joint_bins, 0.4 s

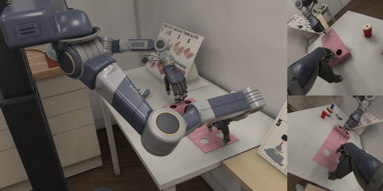R joints 58 60 -80 63 100 -83 -91, 488 -276 800, 0 6 -100, 0 100 6, 45, tips 15 6 121, 15 88 123, 6 44 74, -10 40 66, -21 39 60. L joints 35 58 -82 77 87 -67 -56, 483 51 813, 0 0 -100, 0 100 0, 69, tips 15 -5 124, 21 -89 125, 4 -89 125, -13 -89 122, -27 -91 109. Torso joints 551. Base. Camera -2 -917 1391, 30 84 -46, 92 -38 -10

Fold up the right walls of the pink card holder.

122 122 124 106 131 132 107 80 129 134 120 129 122 120 128 128 128 128 128 128 128 128 128 127 125 127 124 127 130 124 184 128 128 128 128 128 128 128 128 128 128 128 128 128 128 128 127 128 128 128
